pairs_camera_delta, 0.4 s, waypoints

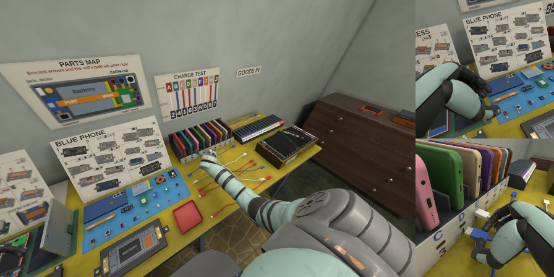R -4 111 851, -42 26 87, 76 -43 49, 6, tips 15 26 90, 16 50 92, 5 39 52. L -444 286 324, 45 42 79, 57 55 -61, 23, tips 13 -21 105, 18 -57 106, 4 -57 105. Base. Head -33 38. Camera 1458, 3 -76 -65

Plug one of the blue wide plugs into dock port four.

R: position x=-4 y=-5 z=+8 rotation rx=+1.5 ry=+2.0 rz=+4.5 grip=-6 thumb thumb_x=+1 thumb_y=+8 thumb_z=-4 index index_x=+1 index_y=-8 index_z=-5 middle middle_x=+0 middle_y=+0 middle_z=+0 | L: position x=+0 y=+0 z=+0 rotation rx=-0.1 ry=+0.0 rz=+0.0 thumb thumb_x=+0 thumb_y=+0 thumb_z=+0 index index_x=+0 index_y=+0 index_z=+0 middle middle_x=+0 middle_y=+0 middle_z=+0 | base forward=+0 left=+0 turn_left=+0.0 | head pan=+0.1 tilt=+0.0
